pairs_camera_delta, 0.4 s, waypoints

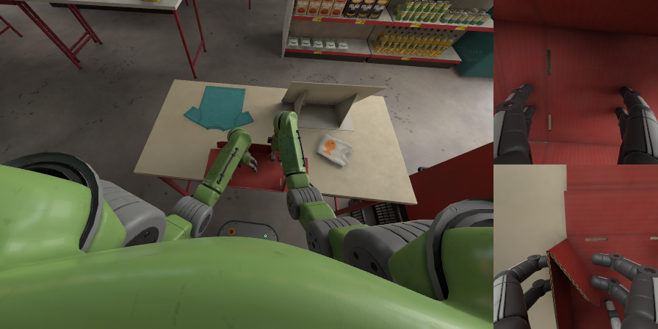R 149 -56 859, 0 43 90, -11 90 -42, 42, tips 18 -29 131, 18 29 131, -18 30 131, -18 -30 130. L -28 12 840, 0 42 91, 100 4 -2, 126, tips 18 74 147, 18 -74 147, -18 -74 146, -18 74 147. Base. Camera 781, 0 -42 -91

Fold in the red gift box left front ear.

R: position x=-9 y=-2 z=+0 rotation rx=+0.1 ry=+0.4 rz=+0.0 grip=-1 thumb thumb_x=+0 thumb_y=+0 thumb_z=+0 index index_x=+0 index_y=-1 index_z=+0 middle middle_x=+0 middle_y=+0 middle_z=-1 ring ring_x=+0 ring_y=+1 ring_z=+0 | L: position x=-1 y=+7 z=+8 rotation rx=-0.4 ry=-0.1 rz=+0.1 grip=-9 thumb thumb_x=+0 thumb_y=-1 thumb_z=+1 index index_x=+0 index_y=+3 index_z=+1 middle middle_x=+0 middle_y=+7 middle_z=+2 ring ring_x=+0 ring_y=-4 ring_z=+1 | base forward=+0 left=+0 turn_left=+0.0
